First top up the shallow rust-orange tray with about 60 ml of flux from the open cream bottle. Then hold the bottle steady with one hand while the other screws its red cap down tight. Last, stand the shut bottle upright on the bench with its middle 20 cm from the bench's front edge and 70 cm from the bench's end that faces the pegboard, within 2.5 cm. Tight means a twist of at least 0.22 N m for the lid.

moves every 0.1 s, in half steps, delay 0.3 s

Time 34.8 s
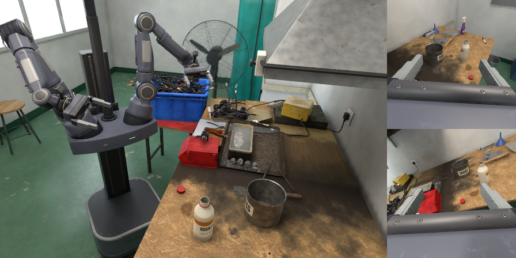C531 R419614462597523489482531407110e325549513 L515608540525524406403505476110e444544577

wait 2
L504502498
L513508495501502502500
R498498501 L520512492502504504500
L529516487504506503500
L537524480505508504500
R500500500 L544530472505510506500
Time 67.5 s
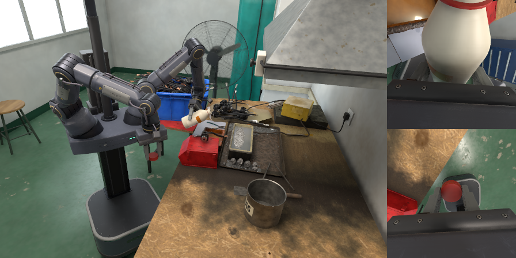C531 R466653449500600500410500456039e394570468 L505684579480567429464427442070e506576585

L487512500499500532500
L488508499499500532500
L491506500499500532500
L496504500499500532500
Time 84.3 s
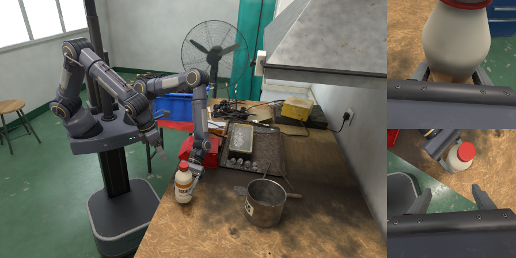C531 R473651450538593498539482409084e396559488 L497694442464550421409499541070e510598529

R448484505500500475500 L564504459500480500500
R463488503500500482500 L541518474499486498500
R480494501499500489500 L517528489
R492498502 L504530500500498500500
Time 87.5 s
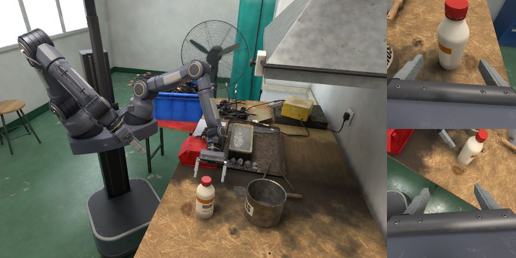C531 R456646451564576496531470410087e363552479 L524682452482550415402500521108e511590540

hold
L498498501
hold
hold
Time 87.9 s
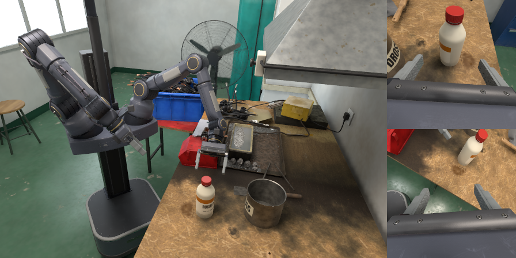C531 R456646451564576496531470410087e363552479 L525677457482550415402500521108e509584545

hold
hold
hold
hold
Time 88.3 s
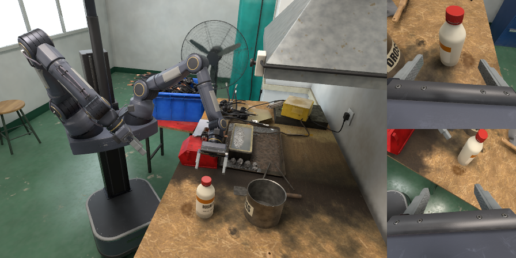C531 R456646451564576496531470410087e363552479 L525677457482550415402500521108e509584545

hold
hold
hold
hold
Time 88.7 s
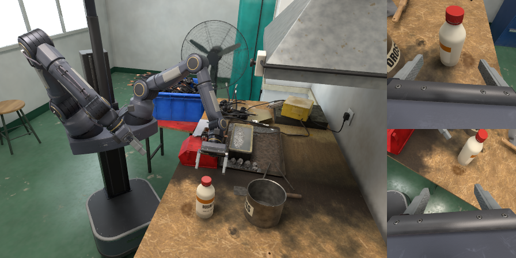C531 R456646451564576496531470410087e363552479 L525677457482550415402500521108e509584545

hold
hold
hold
hold
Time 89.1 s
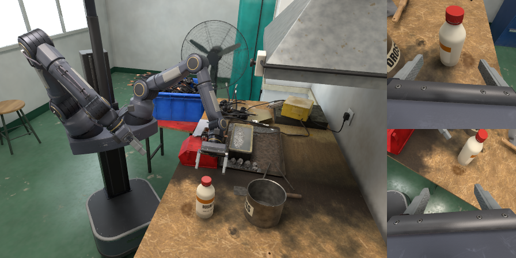C531 R456646451564576496531470410087e363552479 L525677457482550415402499521108e509584545

hold
hold
hold
hold
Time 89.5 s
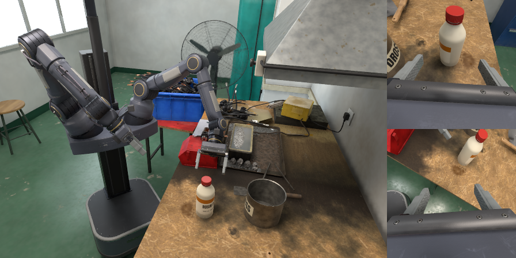C531 R456646451564576496531470410087e363552479 L525677457482550415402499521108e509584545

done
